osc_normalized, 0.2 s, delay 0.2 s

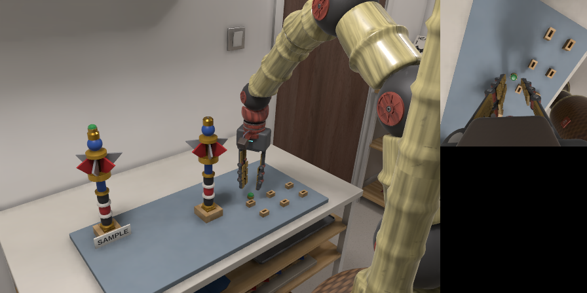R 596 -124 857, 0 0 -100, -85 -52 0, 36. Base. Camera -172 520 1471, 74 -51 -44, -56 -83 1

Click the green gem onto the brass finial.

[0.011, -0.002, -0.112, 0.000, 0.000, 0.000, 0.45, 0.000, 0.000, 0.000]
